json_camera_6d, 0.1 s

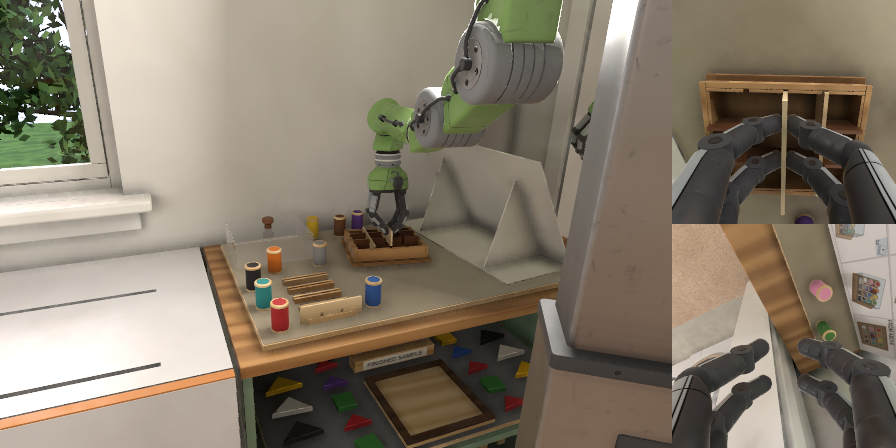R 631 -178 1181, -14 80 58, -99 -14 -4, 24, tips 18 -20 147, 18 20 147, -18 20 147, -18 -20 147. L 122 8 1137, 2 96 27, -99 6 -15, 0, tips 19 7 146, 18 -7 146, -18 -6 146, -18 7 146. Base. Camera 494, 1 -94 -35
{"right": {"position": [0.631, -0.178, 1.181], "rotation": [-0.045, 0.582, -0.812, -0.989, -0.138, -0.044], "gripper": 0.024, "thumb": [0.018, -0.020, 0.147], "index": [0.018, 0.020, 0.147], "middle": [-0.018, 0.020, 0.147], "ring": [-0.018, -0.020, 0.147]}, "left": {"position": [0.122, 0.008, 1.137], "rotation": [0.160, 0.268, -0.950, -0.987, 0.061, -0.149], "gripper": 0.000, "thumb": [0.019, 0.007, 0.146], "index": [0.018, -0.007, 0.146], "middle": [-0.018, -0.006, 0.146], "ring": [-0.018, 0.007, 0.146]}, "base": [0.000, 0.000, 0.000]}

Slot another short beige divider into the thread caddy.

{"right": {"position": [0.630, -0.178, 1.181], "rotation": [-0.046, 0.583, -0.811, -0.989, -0.139, -0.044], "gripper": 0.023, "thumb": [0.018, -0.020, 0.146], "index": [0.018, 0.020, 0.147], "middle": [-0.018, 0.020, 0.147], "ring": [-0.018, -0.020, 0.147]}, "left": {"position": [0.120, 0.011, 1.138], "rotation": [0.160, 0.291, -0.943, -0.987, 0.065, -0.148], "gripper": 0.000, "thumb": [0.019, -0.015, 0.134], "index": [0.018, 0.024, 0.126], "middle": [-0.018, 0.023, 0.127], "ring": [-0.018, -0.023, 0.127]}, "base": [0.000, 0.000, 0.000]}
